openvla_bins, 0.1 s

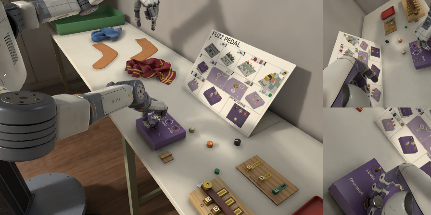R -34 57 868, 2 80 60, 61 -49 63, 13, tips 14 32 123, 23 58 124, 6 61 123, -10 43 56, -22 42 51. L -61 -320 933, -1 81 59, -79 -37 50, 36, tips 15 -12 125, 14 -82 125, 6 -44 74, -10 -40 66, -22 -39 60. Base. Camera 627, 1 -80 -60

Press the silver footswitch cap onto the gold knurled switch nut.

128 121 123 128 128 128 47 128 127 128 128 130 128 128 130 128 128 128 128 128 128 128 128 128 128 128 128 128 96 128 128 128 128 128 128 128 128 128 128 128 128 128 128 128 128 128 128
